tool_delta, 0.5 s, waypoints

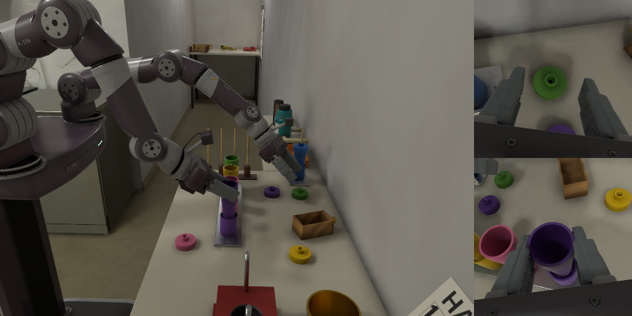R -11 388 720, 77 58 27, 31 2 -95, 43. L 184 442 939, 65 71 -27, -38 0 -92, 61. Base. Camera 519, 1 39 92, 100 -2 0

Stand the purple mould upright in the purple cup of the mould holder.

R480500514500500500496 L500500500
